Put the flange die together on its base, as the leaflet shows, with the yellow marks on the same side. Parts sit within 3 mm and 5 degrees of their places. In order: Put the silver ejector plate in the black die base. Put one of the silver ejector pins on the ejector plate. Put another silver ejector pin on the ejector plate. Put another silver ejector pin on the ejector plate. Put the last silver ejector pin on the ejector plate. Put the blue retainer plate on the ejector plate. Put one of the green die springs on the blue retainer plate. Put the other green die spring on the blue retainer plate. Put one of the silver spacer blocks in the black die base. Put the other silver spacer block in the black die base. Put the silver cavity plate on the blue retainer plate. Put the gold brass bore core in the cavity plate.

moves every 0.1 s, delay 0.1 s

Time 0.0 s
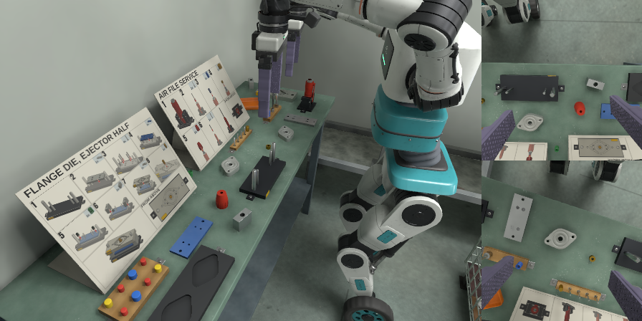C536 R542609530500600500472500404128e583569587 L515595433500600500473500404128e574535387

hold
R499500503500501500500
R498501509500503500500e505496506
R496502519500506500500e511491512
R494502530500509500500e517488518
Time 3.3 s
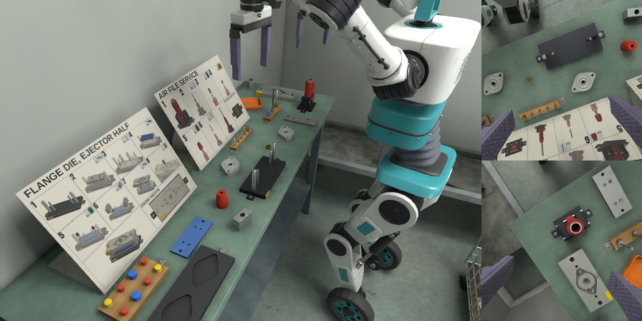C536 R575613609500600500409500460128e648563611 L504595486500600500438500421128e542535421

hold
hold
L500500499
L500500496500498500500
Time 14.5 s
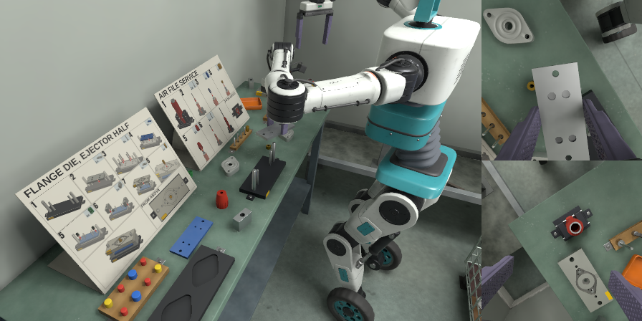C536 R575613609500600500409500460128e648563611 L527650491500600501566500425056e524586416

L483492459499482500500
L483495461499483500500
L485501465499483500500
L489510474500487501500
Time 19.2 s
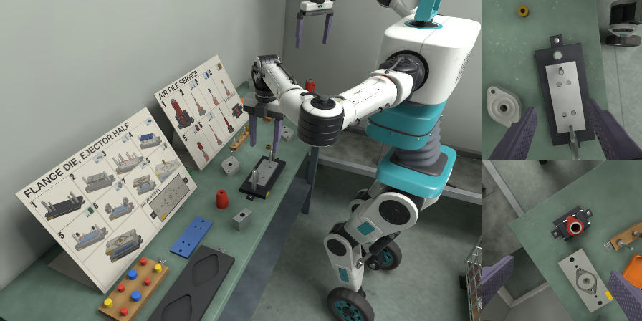C536 R575613609500600500408500460128e648563611 L515650467501600500589500454067e536586395

L493495513500517500463
L492498514500517500500
L491500515500517500500
L490501516500518500500e490498515
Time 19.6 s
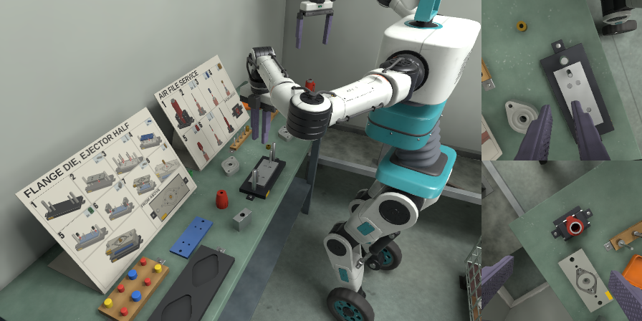C536 R575613609500600500409500460128e648563611 L512647473501600499575499434027e532586401

L490502517501518501500e490498515
L490502518501517501500e490500516
L489502518500517500500e490501517
L489502518500518500500e490500518
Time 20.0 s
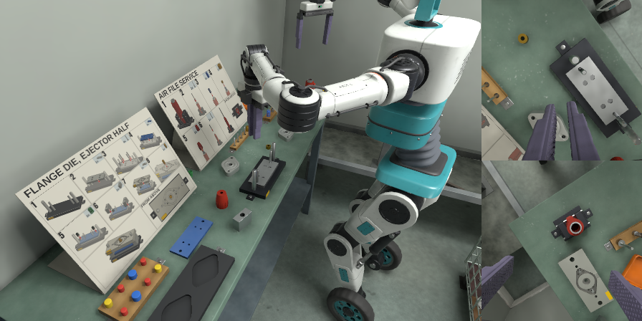C536 R575613609500600500408500460128e648563611 L507648480500600500554500416015e527585409

L490503517500518501500e492500517
L490502517501517501500e493500516
L489502518501517500500e493500517
L489503518500518500500
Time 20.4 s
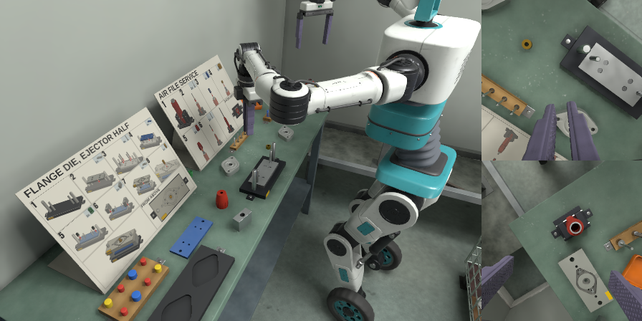C536 R575613609500600500409500460128e648562611 L502649488500600500529500404015e523585417

L490503517500518501500
L490502517500517501500
L490502517500517500500
L490503517500518500500
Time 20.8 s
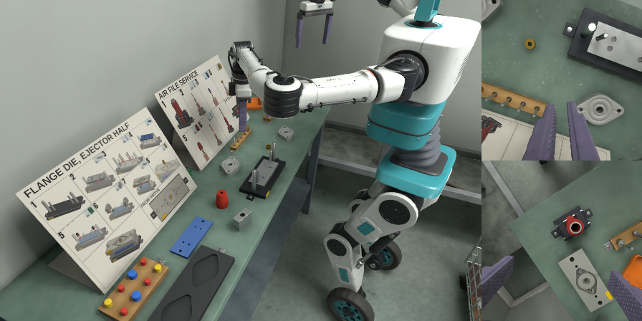C536 R575613609500600500409500460128e648562611 L498650496500600500502500400015e521586425

L490504516501518500500
L491505515501517501500
L492507513500517501500
L493509512500517500500
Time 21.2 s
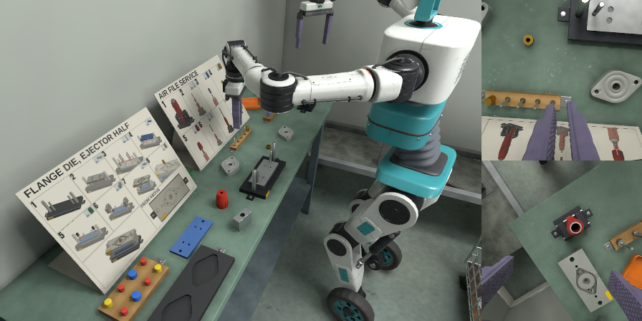C536 R575613609500600500409500460128e648562611 L493652503500600500475500403015e519587433

L494514511500513500500
L494521510500506501500
L495523508e500506508
L498518505e500505505
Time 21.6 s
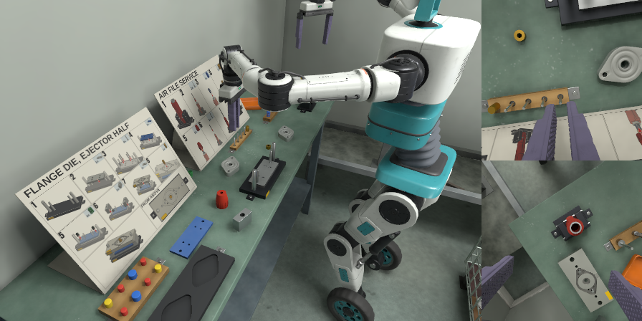C536 R575613609500600500409500460128e648562611 L490658508500600499457500410015e518590439

L500511501501500500500e500503500
L500505500
hold
hold
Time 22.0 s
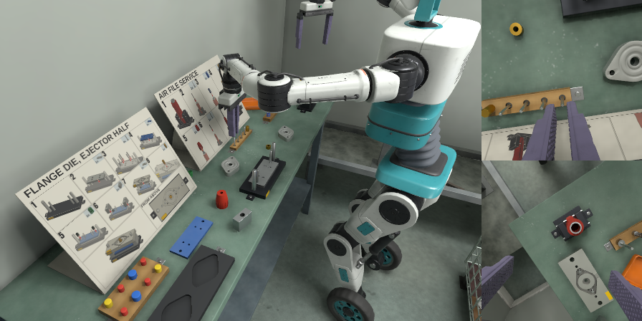C536 R575613609500600500408500460128e648563611 L490664509500600500457500410015e518591440

L500503500
L499507500
L499511499
L500513499
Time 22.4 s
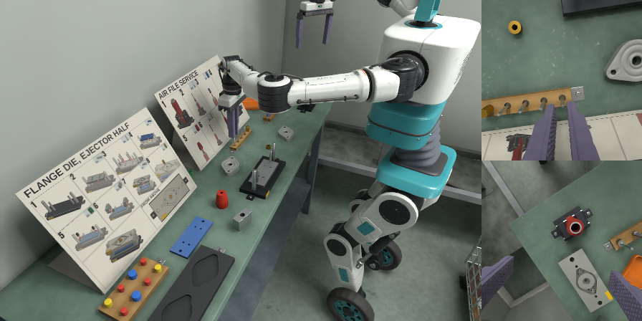C536 R575613609500600500408500460128e648563611 L489666509500600500457500410015e518592440

L500512500
L500508500
L500504500
hold
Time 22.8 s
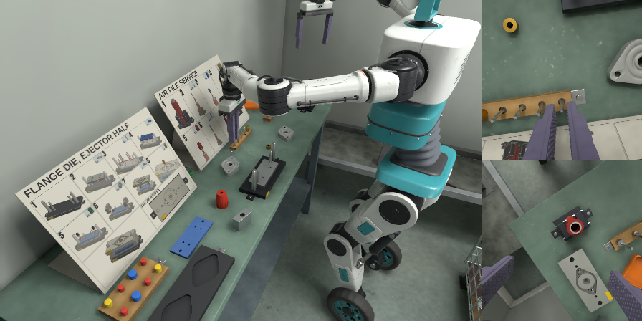C536 R575613609500600500409500460128e648563611 L489671509500600500457500410015e519594441

hold
hold
L500500500500500500485
hold
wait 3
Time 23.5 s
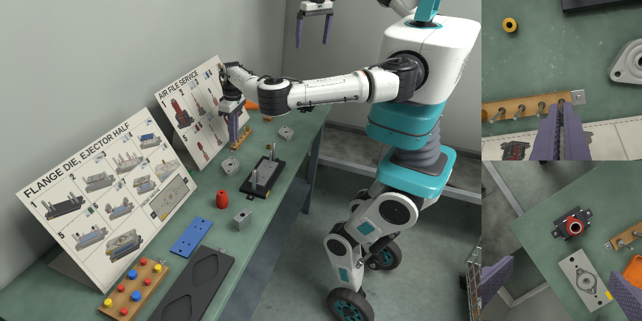C536 R575613609500600500409500460128e648563611 L489671509500600500457500410004e519594441

hold
L500496500
L500490500
L500480500
L500468500
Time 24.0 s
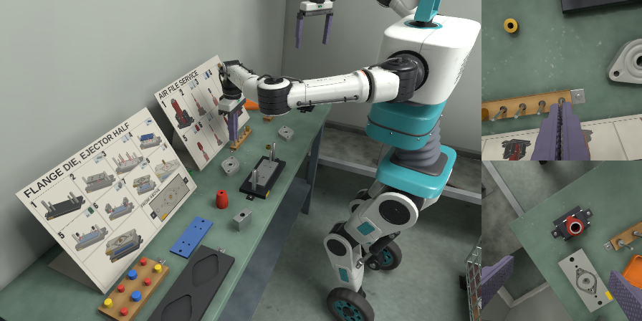C536 R575613609500600500409500460128e648563611 L489669509500600500457500410004e519593440

L501465497500501500500
L502471493499502500500
L503479492499507500500
L503488493500514499500
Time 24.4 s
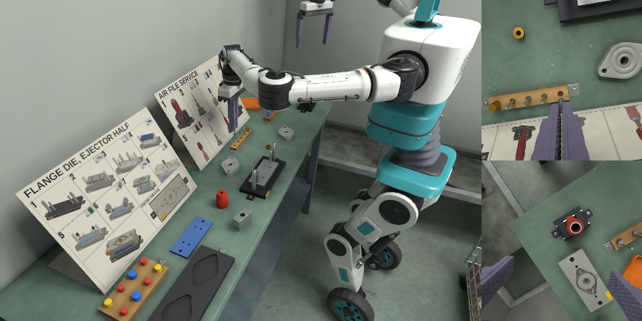C536 R575613609500600500409500460128e648563611 L490655508500600500455500410004e518588438

L503493493500517499500e501494491
L503495492500518500500
L504496491500519500500
L504496491500518500500
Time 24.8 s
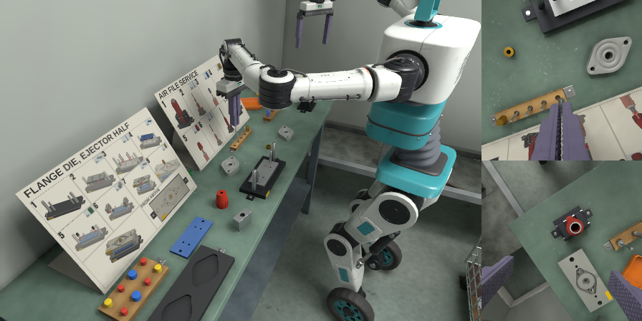C536 R575613609500600500409500460128e648562611 L491651504500600500435500424004e519586435

L504497490500518500500
L504497489499518500500
L504497489499518500500
L504497490500518500500
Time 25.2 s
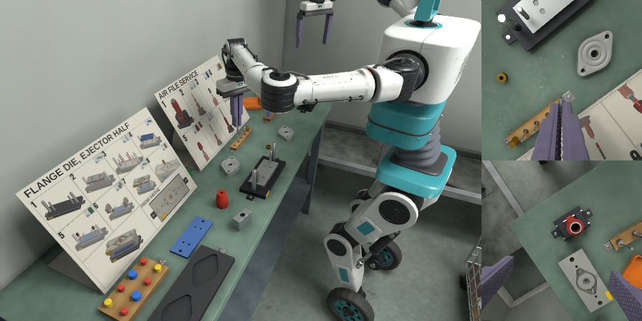C536 R575613609500600500409500460128e648562611 L493649500500600500416500446004e520586430

L504498490500519499500
L505498489500519499500
L505497489500518500500
L505497489500518500500
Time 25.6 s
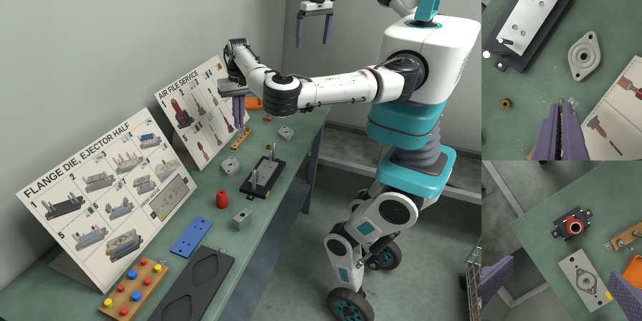C536 R575613609500600500408500460128e648562611 L495648495500600500404500472004e521586425

L504497489500518500500e503496489
L504498489500518500500
L505498490500518500500
L504498489500518500500
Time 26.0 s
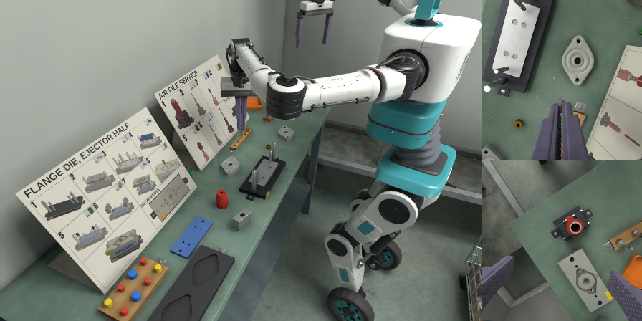C536 R575613609500600500408500460128e648562611 L497647490500600500400500500004e522585420

L504497489500518499500
L505497489499518499500
L505497489499519500500
L504497490500519500500
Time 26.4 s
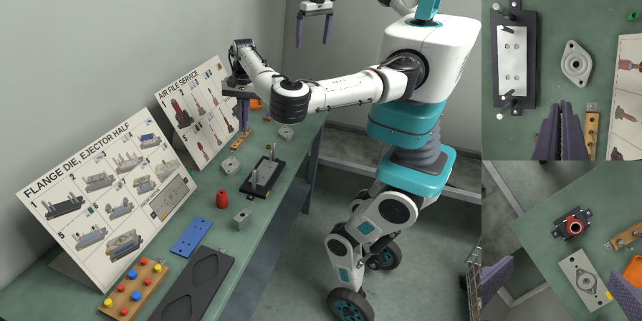C536 R575613609500600500408500460128e648562611 L499646486501600500404501528004e524585415

L504498490500518500500
L504498489500518500500
L504497489500518500500
L505497489500518500500
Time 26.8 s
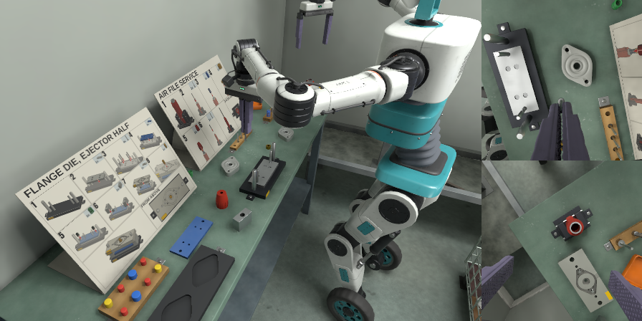C536 R575613609500600500408500460128e648562611 L501645481500600500416500555004e526585411

L505498489500518500500
L504498489500518500500
L504497489500518500500
L505497490500518499500
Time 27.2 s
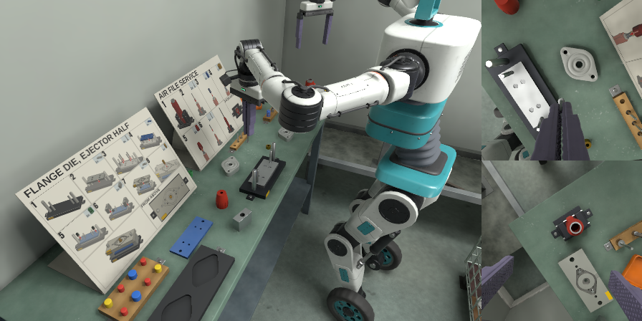C536 R575613609500600500408500460128e648562611 L503643476500600500435500576004e529585406

L504497490500518499500
L504497489500519500500
L505497489500519500500
L505497490500518500500
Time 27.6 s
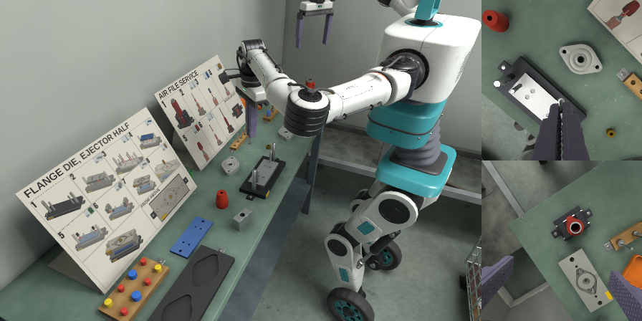C536 R575613609500600500408500460128e648562611 L505642471500600500460500592004e532584401

L504498489500518500500
L504498489500518500500
L504497489500518500500
L504497490499518500500
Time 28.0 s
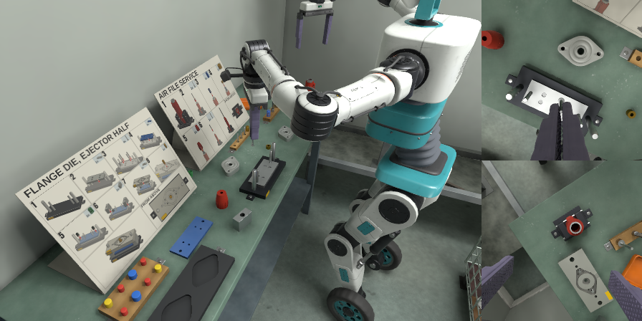C536 R575613609500600500409500460128e648562611 L507641466500600500487500599004e535584397

L504499490499518500500
L504500491500519500500
L503500493500514500500
L501500497500506499500
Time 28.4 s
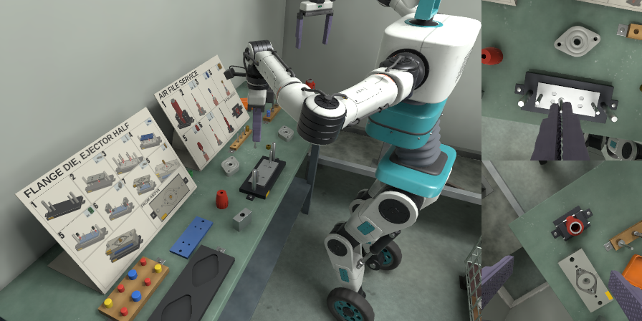C536 R575613609500600500408500460128e648562611 L509640462500600500517500599004e538584394

hold
L500500500500500500500
hold
hold
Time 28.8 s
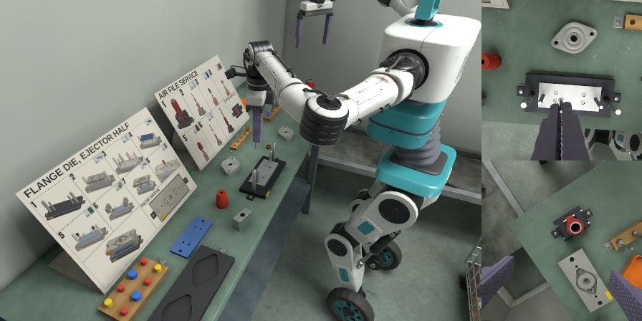C536 R575613609500600500408500460128e648562611 L509640461500600500522500598004e538584393

L501501497500508500500
L503503494500515500500
L504506492500515500500
L503512491500511500500
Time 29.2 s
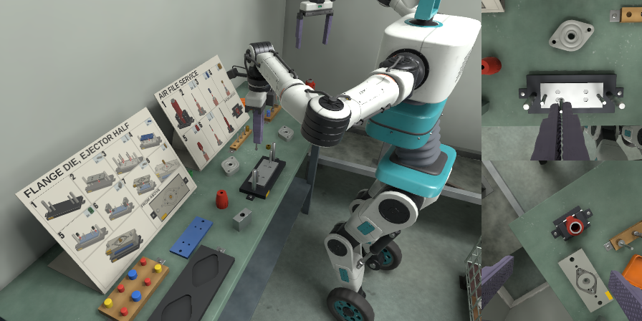C536 R575613609500600500409500460128e648562611 L510641460500600500533500594004e539584392

L502525494500506500500
L502536497
L501539499
L500536499
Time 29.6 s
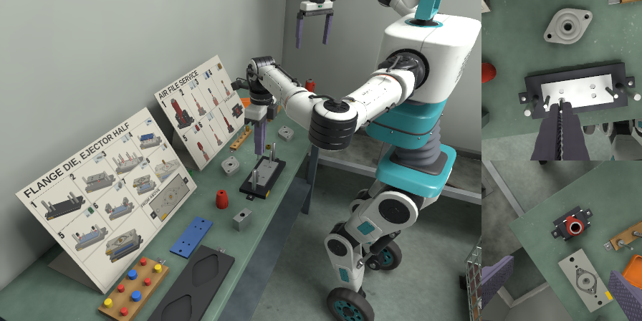C536 R575613609500600500409500460128e648562611 L511651457500600499543500590004e542585389

L500527500
L500517500
L500508500
hold
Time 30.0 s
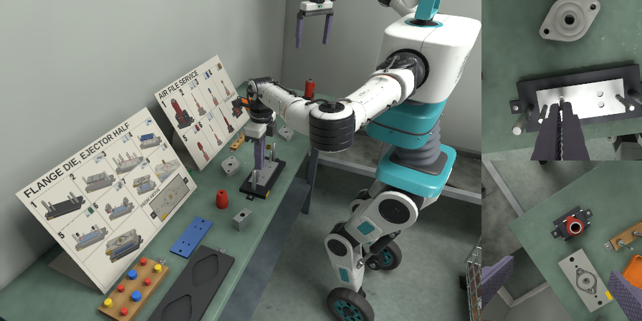C536 R575613609500600500409500460128e648562611 L511664457500600499543500590004e542586389

hold
L500501500
L500503501
L500505501
L500505500
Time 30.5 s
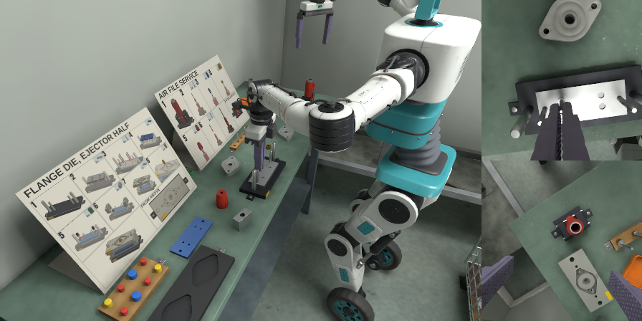C536 R575613609500600500408500460128e648562611 L511665457500600500543500590004e542586390

hold
hold
L500503499
L500501499
L500499500
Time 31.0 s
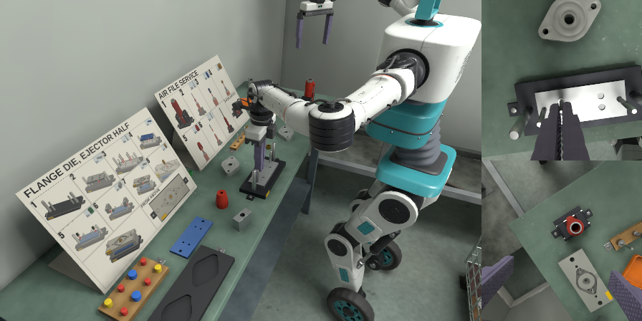C536 R575613609500600500409500460128e648562611 L511665457500600500543500590004e542586390

L500497500
L500497500
hold
hold
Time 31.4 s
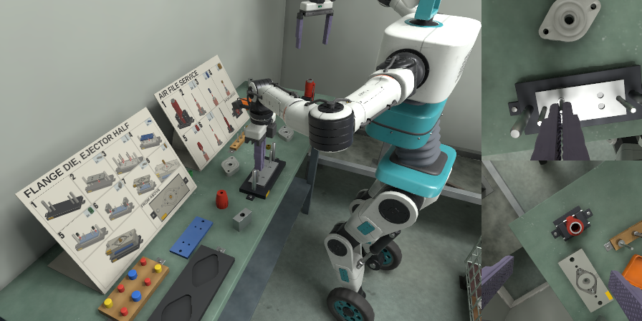C536 R575613609500600500408500460128e648562611 L511664457500600500543500590004e542586390

L500501499
L501503499
L501504500
L500504500
L500503500
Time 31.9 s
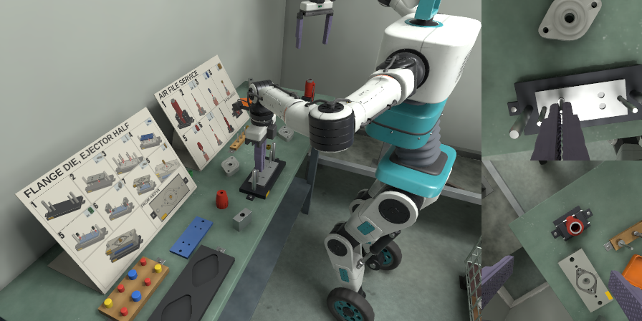C536 R575613609500600500409500460128e648562611 L512666457500600500543500590004e542586389

hold
hold
L500500500500500500515
L500500500500500500510
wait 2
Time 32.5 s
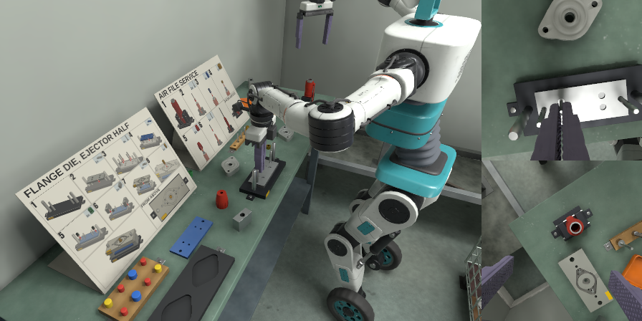C536 R575613609500600500409500460128e648562611 L512666457500600500543500590004e542586389

hold
hold
L500499500
L500494500
L500487500
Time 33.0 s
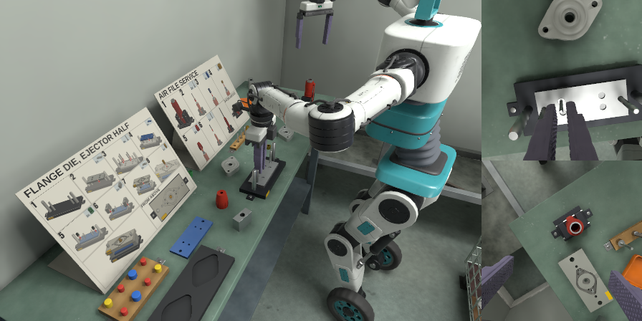C536 R575613609500600500409500460128e648562611 L512666457500600500543500590014e542586389

L500476501
L499467505
L494470518
L490479533
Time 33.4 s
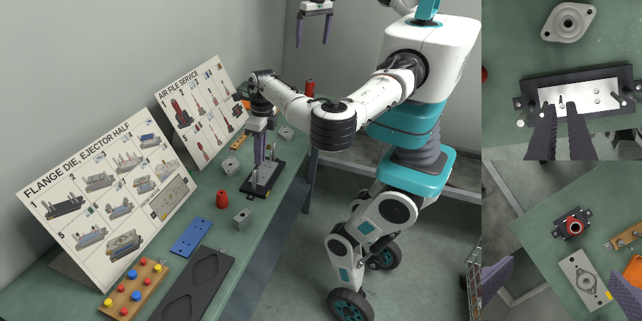C536 R575613609500600500408500460128e648562611 L511656458500600500543500590014e542585389

L488492543
L487502546
L486507547e475505541
L486507548
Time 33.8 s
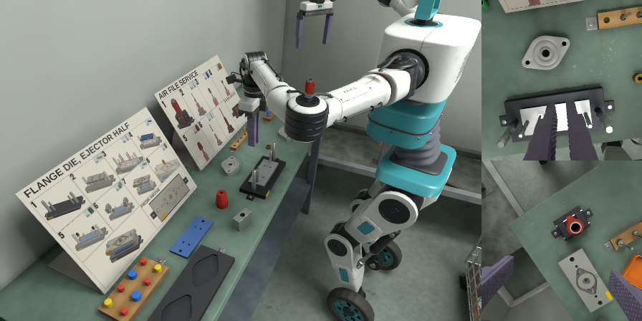C536 R575613609500600500408500460128e648562611 L506651475500600499543500590014e530588404

L486506548
L487507547
L487508547
L487510546
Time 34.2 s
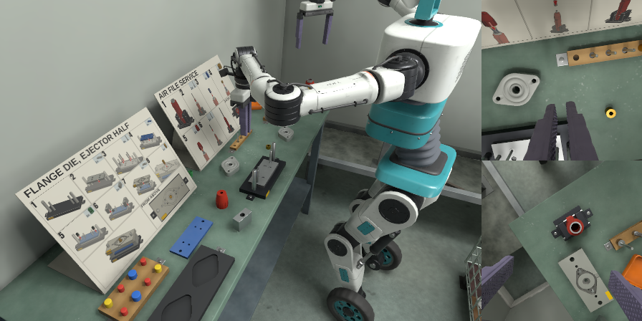C536 R575613609500600500408500460128e648562611 L500654496501600499543501590014e521591425

L488517538
L491524528
L495526516
L498525506
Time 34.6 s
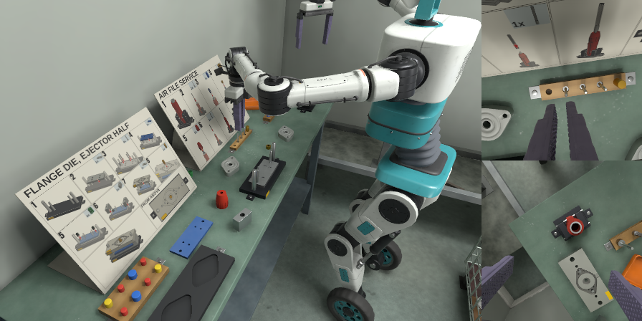C536 R575613609500600500408500460128e648562611 L495661513501600499543501590014e519594443

L499521500
L499514500
L499507500
L500502500e500497497
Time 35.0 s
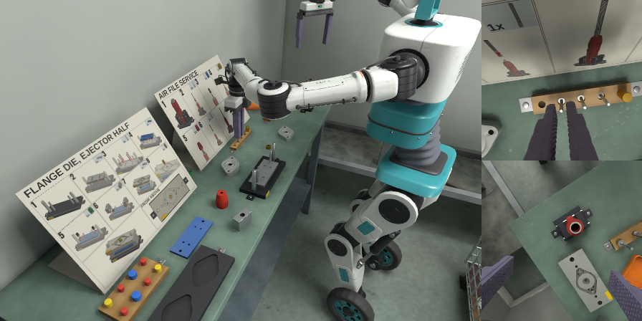C536 R575613609500600500409500460128e648562611 L494670515500600499543500590014e519598445

hold
hold
L500500500500500500486
hold
hold
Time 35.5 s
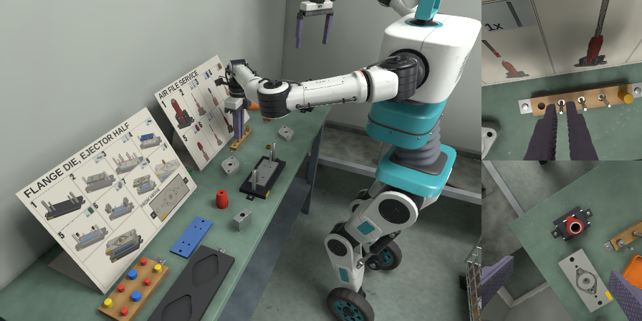C536 R575613609500600500408500460128e648562611 L494671515500600500543500590014e519597445

hold
hold
hold
L500499500
L500494500
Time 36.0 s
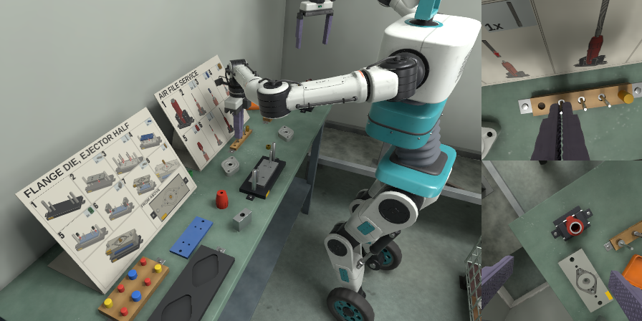C536 R575613609500600500408500460128e648562611 L494671515500600500543500590004e519597445

L500487500
L500475500
L501466497
L506461488
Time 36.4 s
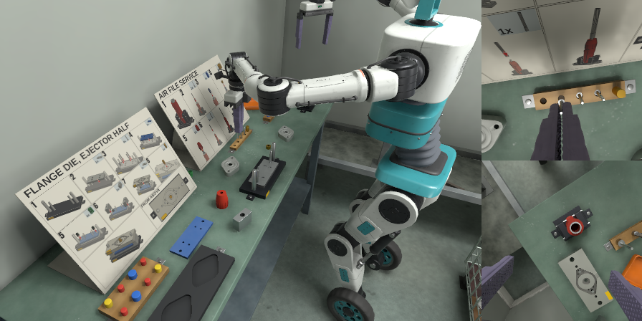C536 R575613609500600500408500460128e648562611 L494662515500600500543500590004e519595444

L512463477
L518472466
L522482458
L523487455e510493454
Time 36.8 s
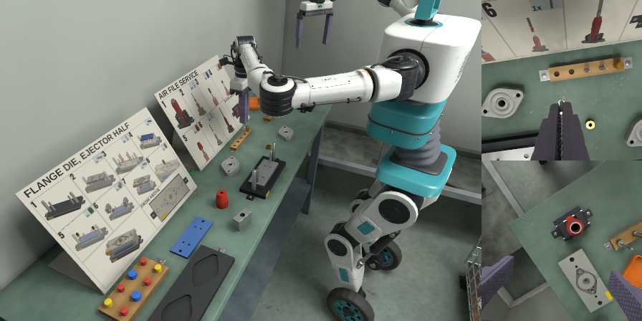C536 R575613609500600500409500460128e648562611 L501648503499600500543500590004e519590433

L524488454e513491455
L524488454
L523490455
L521499459
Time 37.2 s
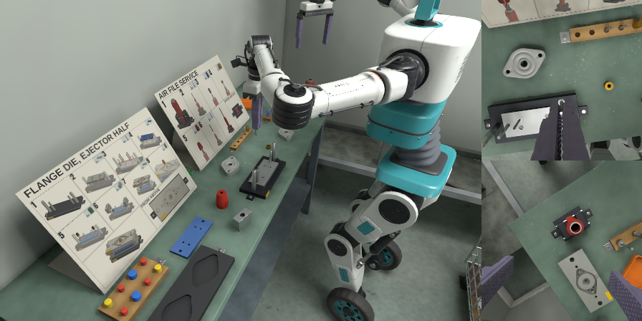C536 R575613609500600500408500460128e648562611 L511642483499600501543500590004e525586413

L519511465
L512526478
L504537492
L500539499
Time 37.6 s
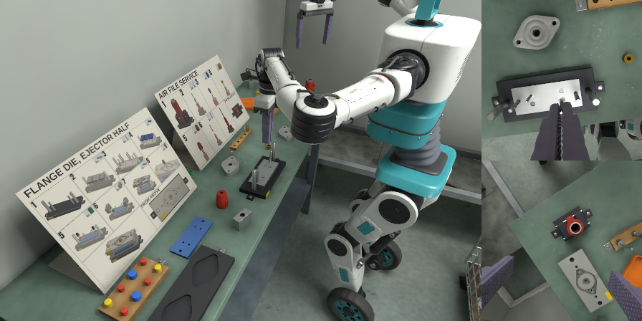C536 R575613609500600500409500460128e648562611 L518650471500600500543500590004e534586398

L500535500
L500525500
L500515500
L500508500
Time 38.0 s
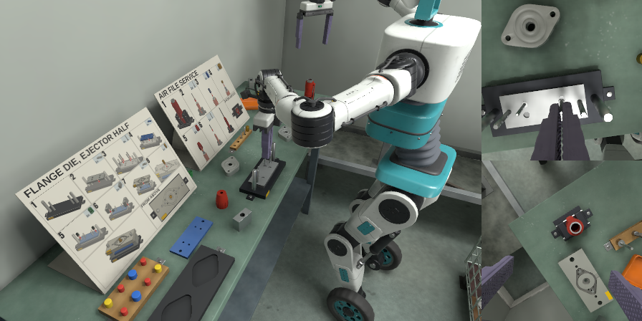C536 R575613609500600500408500460128e648562611 L518663471500600500543500590004e534589398

hold
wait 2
L500501501
L500503501
L500504501
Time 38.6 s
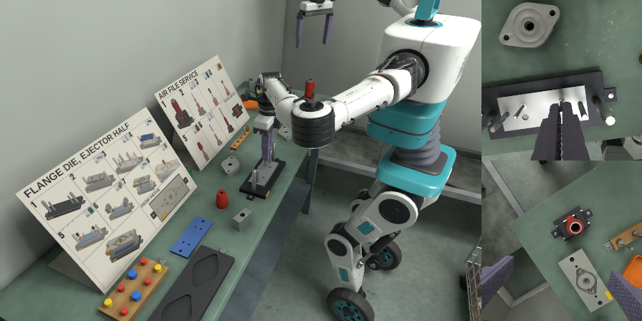C536 R575613609500600500408500460128e648562611 L518665471500600500543500590004e534590398

L500504500
L500503500
hold
hold
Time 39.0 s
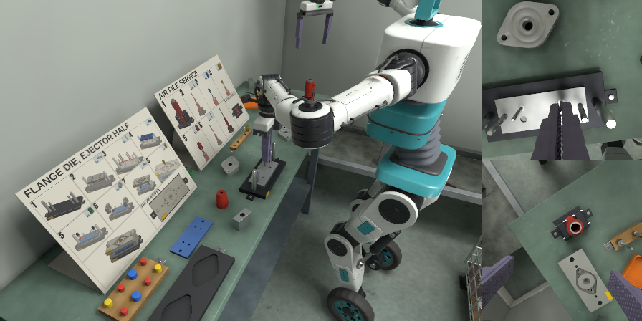C536 R575613609500600500409500460128e648562611 L518666471500600500543500590004e534590398

L500501500500500500514
L500501500500500500510
hold
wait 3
L500496500
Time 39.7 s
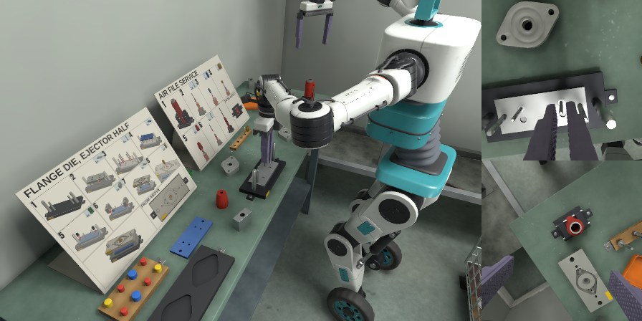C536 R575613609500600500409500460128e648562611 L518667471500600500543500590014e534590398

L500490500
L499480501
L499467503
L495466513
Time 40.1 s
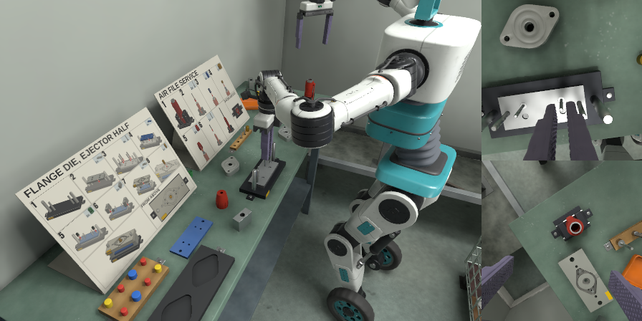C536 R575613609500600500408500460128e648562611 L518662471500600500543500590014e534589398

L489476529e481496527
L484489541e476500540
L482500547e477505545
L482507548e481508546
